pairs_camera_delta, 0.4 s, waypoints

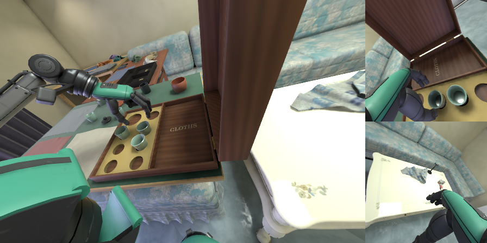R 357 16 -42, 27 70 66, 61 -66 44, 96, tips 15 -12 123, 21 106 124, 4 106 125, -13 107 122, -28 104 102. L -151 -13 403, 27 70 66, -92 39 -3, 60, tips 15 -9 124, 24 -84 126, 6 -84 125, -10 -40 66, -21 -39 59. Base. Head 42 25. Camera 1065, -28 -70 -66

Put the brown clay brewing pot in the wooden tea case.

R: position x=+0 y=+0 z=+0 | L: position x=+7 y=-64 z=+15 rotation rx=-2.2 ry=-5.5 rz=-5.2 grip=+7 thumb thumb_x=+0 thumb_y=+4 thumb_z=+0 index index_x=+0 index_y=-5 index_z=+0 middle middle_x=+0 middle_y=-5 middle_z=+0 ring ring_x=+0 ring_y=+0 ring_z=+0 little little_x=-1 little_y=+0 little_z=-1 | base forward=+0 left=+0 turn_left=+0.0
